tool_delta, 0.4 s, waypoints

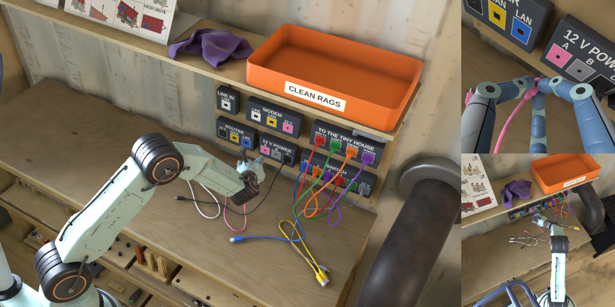R 81 1157 1137, 19 44 88, 95 13 -27, 8, tips 0 -14 146, 7 4 144, -11 8 146. Base. Camera 1298, 0 70 72, 100 0 0

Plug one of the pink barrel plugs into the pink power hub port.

R522513526496501506492t500505498i499500500m502496498 B500500500
